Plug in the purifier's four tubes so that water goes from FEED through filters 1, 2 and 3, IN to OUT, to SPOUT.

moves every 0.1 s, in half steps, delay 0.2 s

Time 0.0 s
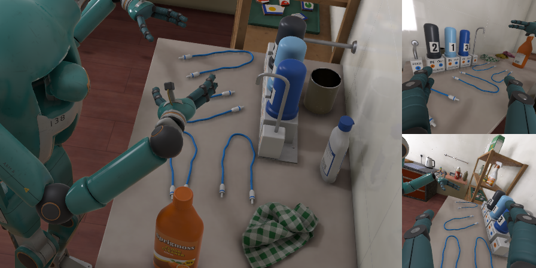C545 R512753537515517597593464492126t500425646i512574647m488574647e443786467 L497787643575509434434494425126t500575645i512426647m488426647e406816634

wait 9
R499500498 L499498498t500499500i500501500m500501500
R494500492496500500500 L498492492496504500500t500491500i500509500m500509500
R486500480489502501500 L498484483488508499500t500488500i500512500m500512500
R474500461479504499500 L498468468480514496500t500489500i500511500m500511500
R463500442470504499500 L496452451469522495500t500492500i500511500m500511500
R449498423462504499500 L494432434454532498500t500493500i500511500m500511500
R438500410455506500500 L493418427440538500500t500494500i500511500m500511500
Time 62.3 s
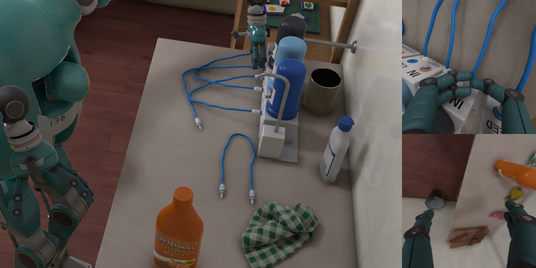C545 R448756443532590472593475526126t500425646i512574647m488574647e366719423 L572816640512591460487541590000t500510631i512496633m488497624e492749664

L501500497t500511499i500486498m500484507
Lm500486506
Lt500504500i500495500m500489504
L498500501i500499500m500497501
Lm500502499
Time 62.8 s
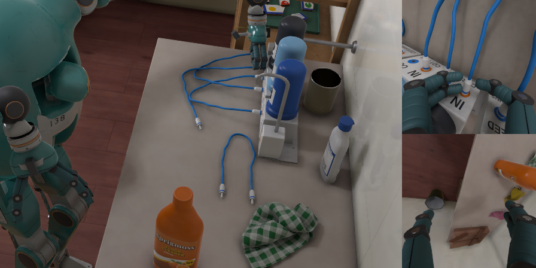C545 R448756443532590472593475526126t500425646i512574647m488574647e366719423 L572816639511591460488542590022t500520629i512481630m488481631e492750664

hold
hold
Lt500499501
L500500500
hold
L502498499
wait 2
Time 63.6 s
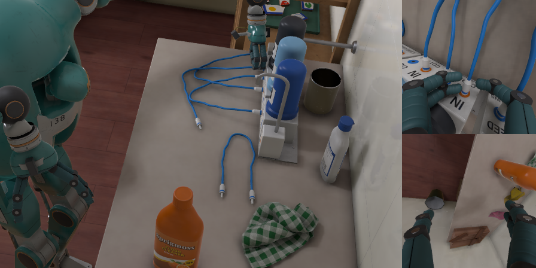C545 R448756443532590472593475526126t500425646i512574647m488574647e366719423 L572816640512591460488542590021t500519630i512481630m488481631e492749664

hold
L492496502t500503500i500498501m500498500
L481490507
L465478510505502496500i500498500
L452468506509506491500
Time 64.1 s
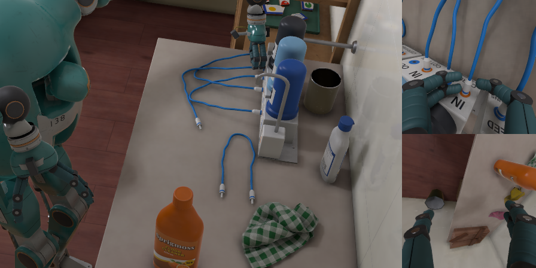C545 R448756443532590472593475526126t500425646i512574647m488574647e366719423 L571815640511591460488542590023t500521630i512480631m488480631e491749664

L447468488520512481500
L452476470532520471500
L456482455539526465500
L459486444543530465500
L459488435544536467500
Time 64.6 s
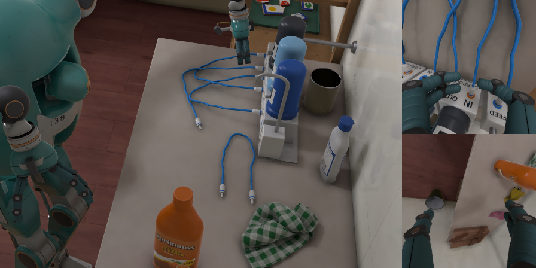C545 R448756443532590472593475526126t500425646i512574647m488574647e366719423 L559808637524594476504524597026t500522630i512479630m488479631e479733675

L457488430546542471500
L454490425542548477500
L453492418536554487500
L451498415530558497500
L449502414525562506500
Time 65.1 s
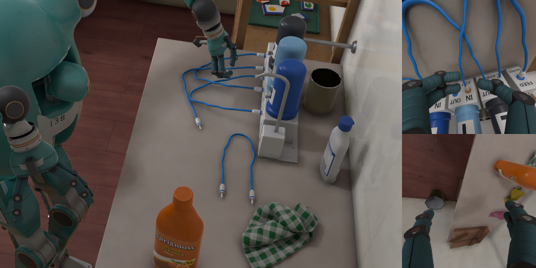C545 R448756443532590472593475526126t500425646i512574647m488574647e366719423 L547805620545590499542481589026t500522630i512479630m488479631e477726675

L450508416520564517500e537536480
L451510419515562526500
L456516424510560530500
L461522430507556537500
L466534441502548537500
